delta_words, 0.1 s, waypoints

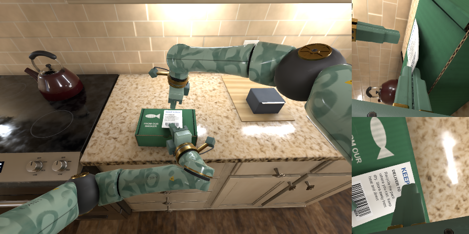R -11 398 453, -13 98 14, 3 -13 99, 0. L -13 421 356, -32 20 92, 0 98 -21, 0. Base. Head 0 46. Camera 513, 0 72 70, 100 0 0

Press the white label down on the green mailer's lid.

R left 6 down 20 away 3 tipaway 1 ccw 1 open 1 L right 1 up 1 tipaway 1 close 1 B500500500 E502500
